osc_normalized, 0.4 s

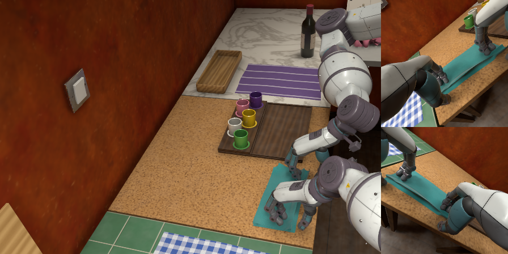R 544 18 21, 2 1 -100, 99 -13 2, 36, tips 21 26 153, 34 82 155, 9 84 154. L 593 204 22, 3 -1 -100, -94 33 -3, 35, tips 20 -27 153, 34 -81 155, 9 -84 155. Camera 625 1017 916, 21 -79 -58, -98 -18 -10

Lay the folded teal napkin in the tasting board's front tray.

[0.036, -0.003, 0.001, 0.000, 0.000, 0.000, 0.71, 0.005, 0.020, 0.005, 0.000, -0.044, 0.001, 0.000, -0.038, 0.000, 0.033, -0.010, 0.000, 0.000, 0.000, 0.000, 0.73, 0.001, -0.025, 0.005, 0.000, 0.053, 0.001, 0.000, 0.038, 0.000]
